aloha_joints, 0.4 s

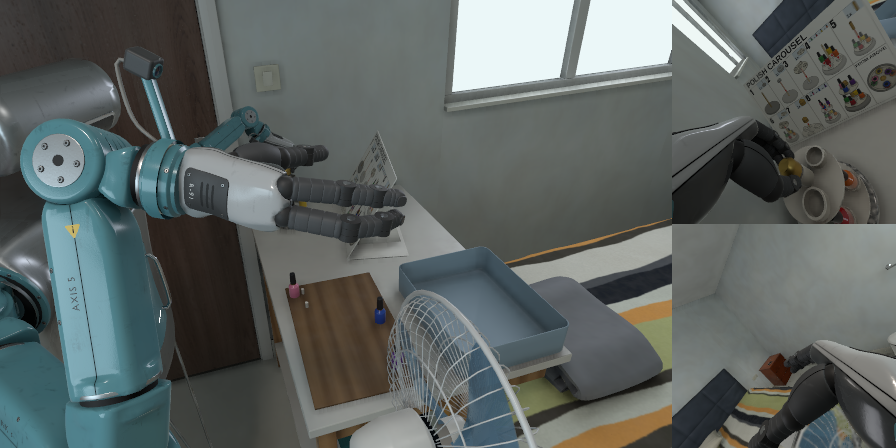R joints 85 39 -14 121 31 -108 116, 520 -299 641, 86 48 -18, 48 -87 -6, 96, tips 15 -12 123, 21 106 124, 4 106 125. L joints 11 65 43 54 60 -73 -31, 348 781 197, 3 2 -100, -93 -37 -4, 21, tips 15 -28 124, 24 -65 125, 6 -64 125. Torso joints 318. Base. Camera 507 -663 805, 0 87 -50, 100 -3 -5
[0.190, 1.138, 0.743, 0.935, 1.047, -1.273, -0.547, 0.22, 0.015, -0.028, 0.124, 0.024, -0.065, 0.125, 0.006, -0.064, 0.125, 1.485, 0.679, -0.247, 2.106, 0.545, -1.887, 2.023, 1.00, 0.015, -0.012, 0.123, 0.021, 0.106, 0.124, 0.004, 0.106, 0.125, 0.318, 0.000, 0.000, 0.000]

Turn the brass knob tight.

[0.177, 1.060, 0.801, 1.094, 0.828, -1.292, -0.269, 0.28, 0.015, -0.026, 0.124, 0.024, -0.067, 0.126, 0.006, -0.067, 0.125, 1.489, 0.678, -0.249, 2.103, 0.544, -1.888, 2.022, 1.00, 0.015, -0.012, 0.123, 0.021, 0.106, 0.124, 0.004, 0.106, 0.125, 0.317, 0.000, 0.000, 0.000]
